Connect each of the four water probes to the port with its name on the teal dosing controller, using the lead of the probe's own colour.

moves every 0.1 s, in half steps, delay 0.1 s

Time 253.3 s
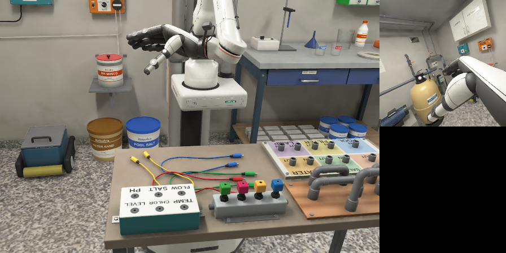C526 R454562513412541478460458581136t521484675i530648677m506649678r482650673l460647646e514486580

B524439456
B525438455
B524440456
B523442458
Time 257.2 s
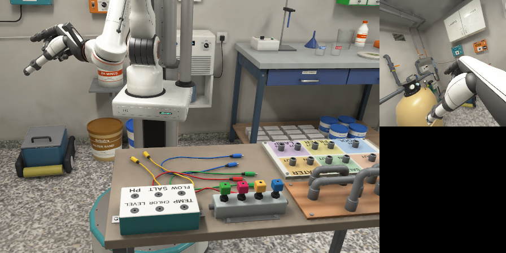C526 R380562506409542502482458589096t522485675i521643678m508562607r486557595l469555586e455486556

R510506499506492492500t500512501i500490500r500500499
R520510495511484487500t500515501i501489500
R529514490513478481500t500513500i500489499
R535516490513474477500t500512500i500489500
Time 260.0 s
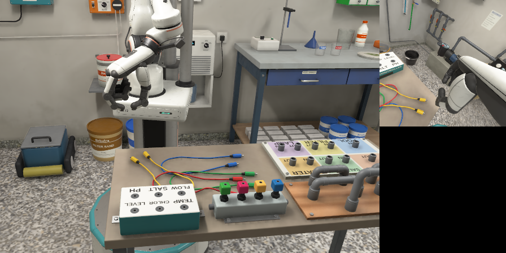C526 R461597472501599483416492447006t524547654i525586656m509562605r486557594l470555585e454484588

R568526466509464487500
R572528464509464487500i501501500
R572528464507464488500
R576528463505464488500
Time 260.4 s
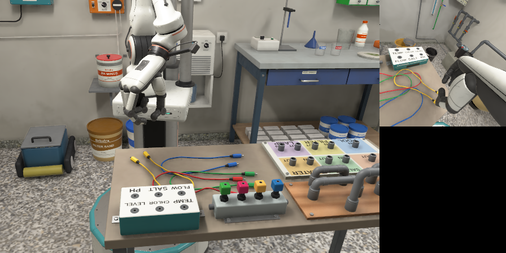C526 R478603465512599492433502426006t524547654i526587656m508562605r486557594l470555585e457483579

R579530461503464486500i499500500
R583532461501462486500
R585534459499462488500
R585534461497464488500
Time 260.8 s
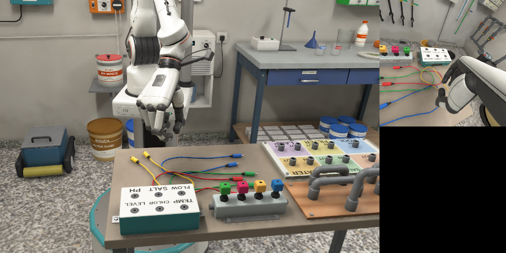C526 R496610457521598499456509411006t524546654i525587656m508562605r486557594l470555585e462484567

R587536461497464488500
R584538463495464488500
R582540465491464487500
R574540471489466487500
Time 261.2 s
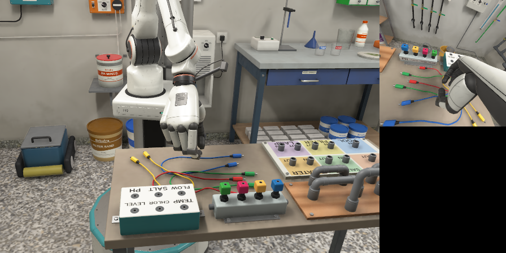C526 R516619449527596503483508402006t524546654i525587656m508562605r486557594l470555585e468487553

R566540478489468487500
R549532485489474489500
R529522492491482491500
R512510495492490494500
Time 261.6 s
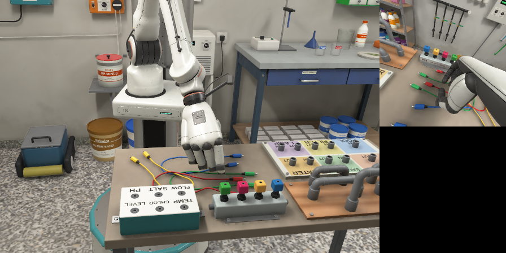C526 R528626446533595503504502400006t524546654i525587656m508562605r486557594l470555585e473491543

hold
hold
hold
hold
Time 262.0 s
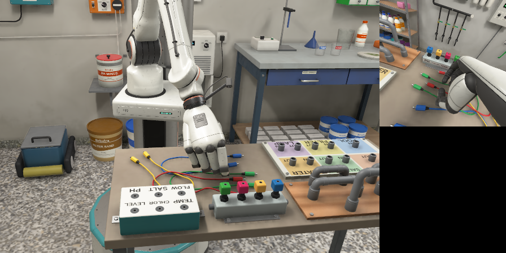C526 R528627446534594502505500400006t524546654i525587656m508562605r486557594l470555585e473492542

hold
hold
R496496502
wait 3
R510504503
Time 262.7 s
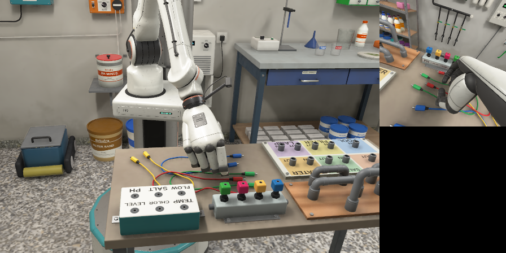C526 R528627446534594502505500400006t524546654i525587656m508562605r486557594l470555585e473492542

R524510502
R536516500
R540520499
R530526500
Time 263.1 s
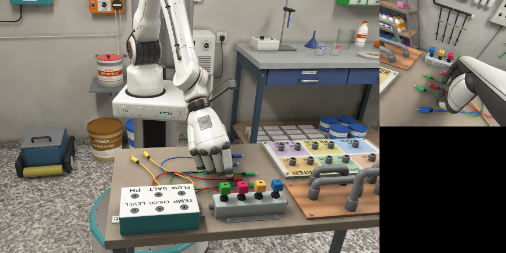C526 R534630446534594502505500400006t524546654i525587656m508562605r486557594l470555585e477494539

R516526501
R506522502
R502516502i501500500
R498508502
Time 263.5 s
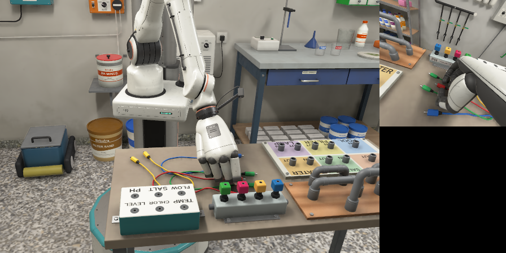C526 R538635445534594502505500400006t524546654i525587656m508562605r486557594l470555585e480497535

R498506502i499500500
hold
Rt500500501
hold
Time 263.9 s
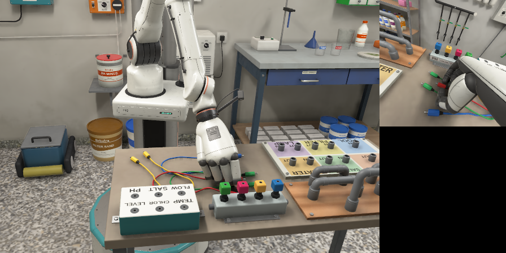C526 R538636445534594502505500400006t525546654i525587656m509562605r486557594l470555585e480497535

Rt500502501i500498500
Rt500504500i501495500
hold
Rt500504500i501495500
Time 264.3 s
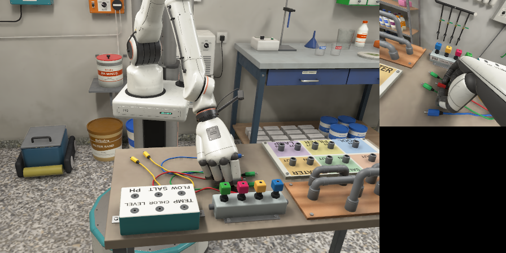C526 R538636445534594502505500400002t525549654i526583657m509561605r486557594l470555585e480497535

Ri500495500
Rt499503500i500495500
Rt500499500i500499500
Rt500506497i501493496m500500499r500500498l500500498
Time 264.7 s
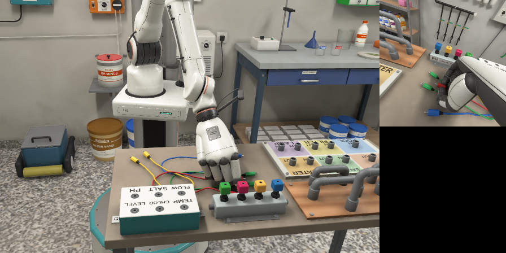C526 R538636445534594502505500400000t525550655i526581657m509561605r486557594l470555585e480497535

Rt501513494i502487493m500500496r500500496l501500496
Rt502519491i504482490m500500495r500500496
Rm500500495r500500496l501501496
Rm500500495r500500496l501501496
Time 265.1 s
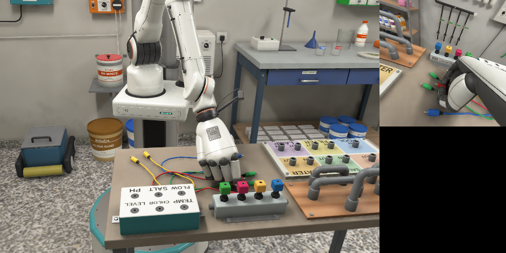C526 R538636445534594502505500400000t525551654i526578655m509561600r486557590l470556580e480497535

Rm500500496r500500496
Rm500500496r500501496l500501497
Rm500500496r500501496l500501497
R498500502m500500496r500501496l500501497
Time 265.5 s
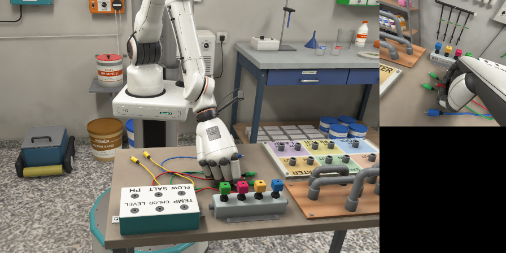C526 R538636445534594502505500400000t525551654i526578655m509562594r486557584l470557576e480497535

R498484502m500501496r499501496l500501497
R496462502
R492438496494496504500m500502498r499502498l500501498
R487426489487490509500
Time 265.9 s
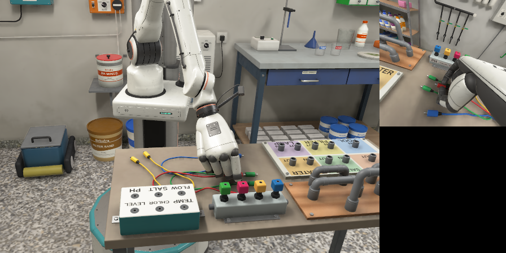C526 R537629445533594500506498400000t525551654i526578656m509563590r486558580l469559573e477494539

R485436487483484515500
R485450487479480517500t502518491r500502499
R485460485477480519500
R483462485475480518500
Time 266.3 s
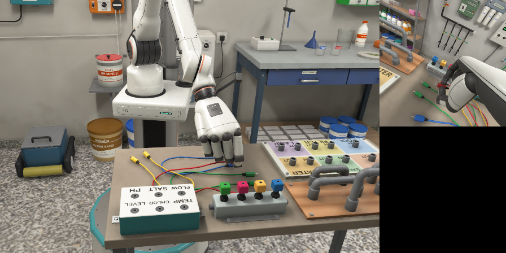C526 R534618441522597490521485403000t524551654i526578656m509564589r486560579l469559572e474490546

R481464483475478518500
R479464483475478518500
R477464481477478519500
R477466481477478519500
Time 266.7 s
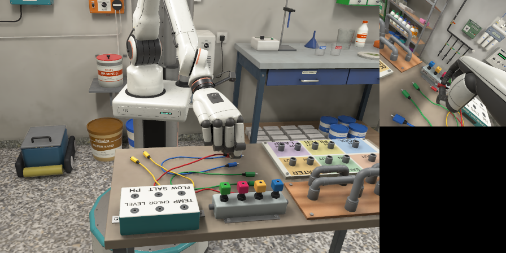C526 R529610436511596475539472412000t524552654i526578656m509564589r486561579l469559572e471489549

R477466479475480518500
R477472479477480519500
R475474478477478519500
R475476478477478517500
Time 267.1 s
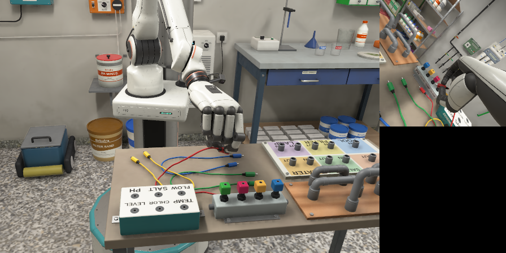C526 R524604430503591459557465426000t524552654i526578656m509564589r486561579l469559572e469488550

R475480478475480516500
R475484478475480518500
R473488476477478519500
R471490476477478519500
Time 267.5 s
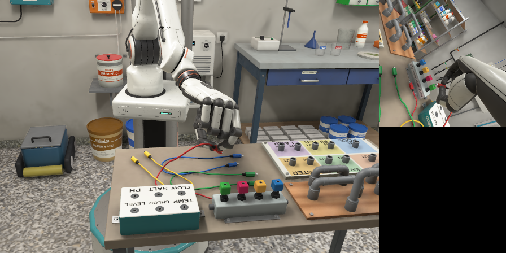C526 R518600424499582443573462443000t524552654i526578656m509564589r486561579l469559572e467488549

R470492474475480518500
R471496476475480516500
R472498474475478516500
R470500472477478519500
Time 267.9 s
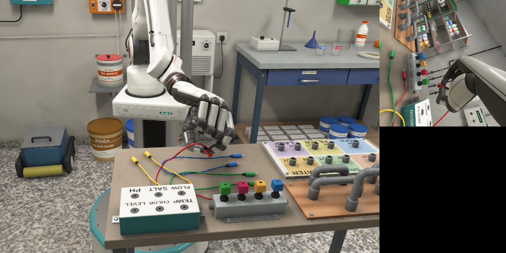C526 R513598417499570429586464463000t524552654i526578656m509564589r486561579l469559572e465490544

R468502470477478519500
R468504470477480519500
R468510470475480518500
R472512470475478516500
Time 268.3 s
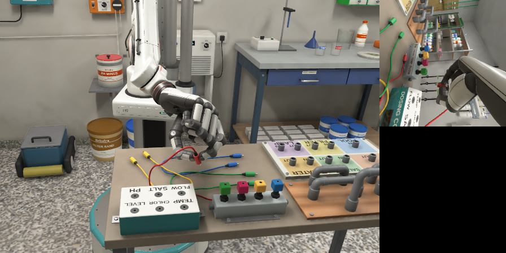C526 R506599410502556417595473484000t524552654i526578656m509564589r486561579l469559572e463493537

R472520468477478519500
R476524466477480519500
R482530467477480517500
R488534469477480517500
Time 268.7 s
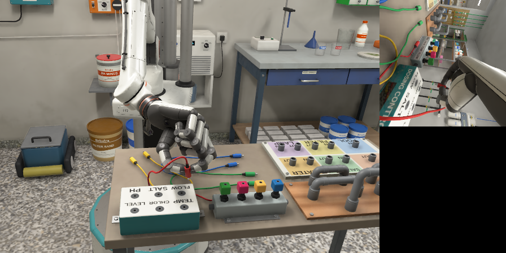C526 R502604402509542410599485503000t524552654i526578656m509564589r486561579l469559572e460500526

R492532475481484515500
R497526486485490509500
R498514494492494505500
R498502500498498502500
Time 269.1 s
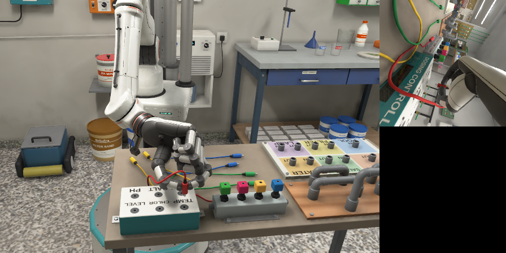C526 R501609398515532407599494513000t524552654i526578656m509564589r486561579l469559572e459506518

hold
hold
R500506500502500498500
R498512498504500496500
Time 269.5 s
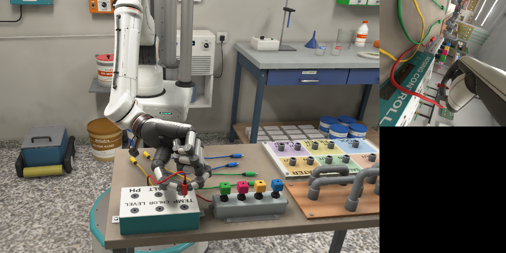C526 R501610398515533407599494514000t524552654i526578656m509564589r486561579l469559572e458506518

R498516498
R498514498502500496500
R500512500
R498508500502500498500
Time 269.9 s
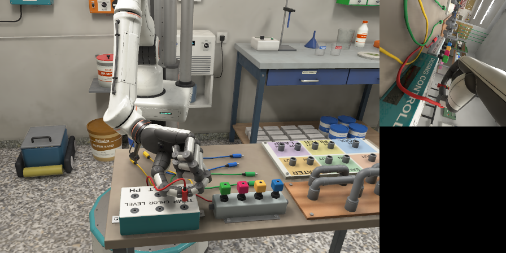C526 R501613397516535408599491513000t524552654i526578656m509564589r486561579l469559572e458509515

R498506500
R498506502
R500506502
R500506502
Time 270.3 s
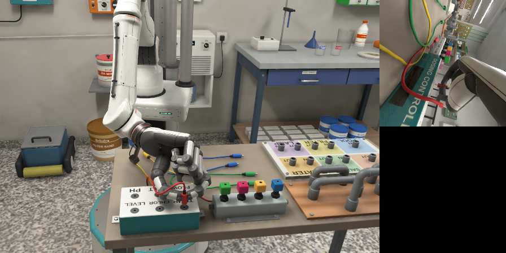C526 R501615397516535408599491513000t524552654i526578656m509564589r486561579l469559572e458510514

R500504502
R498504502
R498506502
hold
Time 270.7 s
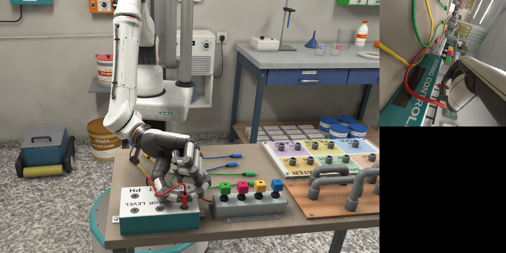C526 R501616396516535408599491513000t524552654i526578656m509564589r486561579l469559572e458510513

R498506502
hold
hold
R498510504
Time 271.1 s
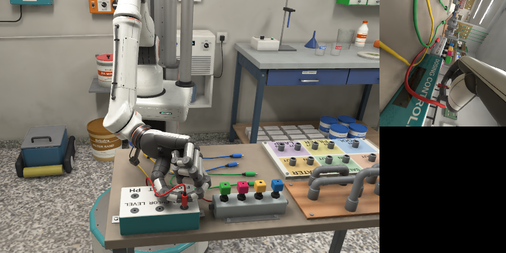C526 R501616396516535408599491513000t523552654i526578656m509564589r486561579l469559572e458510513

R498516504
R498518502500500496500
R496520502500500494500
R496524502502500494500
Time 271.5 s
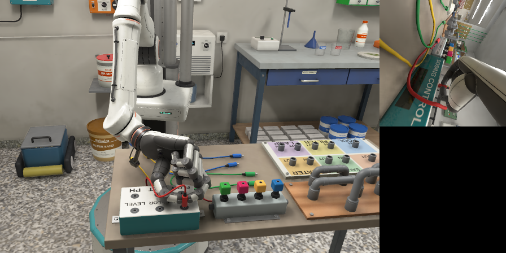C526 R501617397517534408598488514000t522552653i526579656m509564589r486561579l469559572e458512512

R496526502
R496520500
hold
hold
R498510502
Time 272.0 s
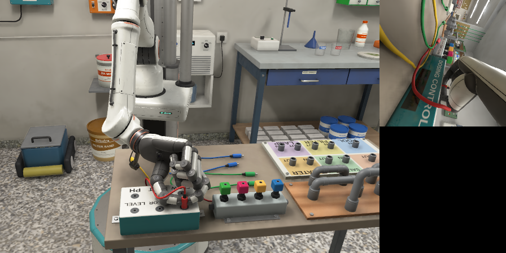C526 R501619397517535408598487514000t522553653i526579656m509564589r486561579l469559572e458513511

R500502502500500502500
R500496502498500504500
R500490502496500504500
R500490502
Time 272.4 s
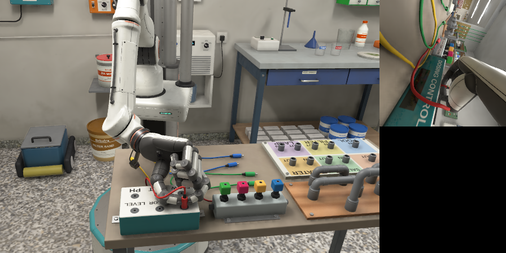C526 R501618397517535408598489513000t523552654i526579656m509564589r486561579l469559572e458512512

R498490502
hold
hold
R500496502
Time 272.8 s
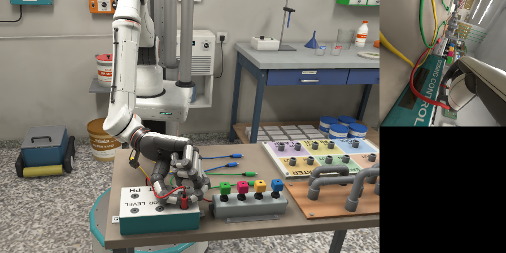C526 R501618397516534407599489514000t524552654i526578656m509564589r486561579l469559572e458511512

R500498502t502513494i502489493m500499503r500499502l501499502
Rt501503498i500500498m500499508r500498505l501498507
Rt500496500i499507500m500498514r500497511l502496508
Rt500495501i499508501r500498507l501498509
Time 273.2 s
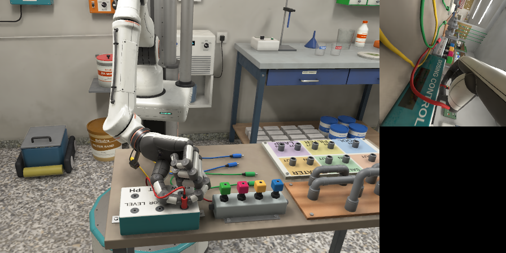C526 R501618396516534407599490514000t524551654i526580655m509562595r486559584l470557577e458512512

R500500504t500494501i499507501m500500507
Rt500497501i500502501m500501503r500500503l500500503
Rt500499500l500500502
R498500504t500501500i500499500r500500503
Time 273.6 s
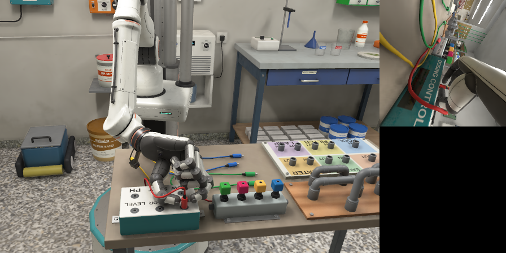C526 R501618397516534407599490514007t524546655i525587657m509562605r486557591l470555584e458512512

R498502504r500500502
hold
hold
hold
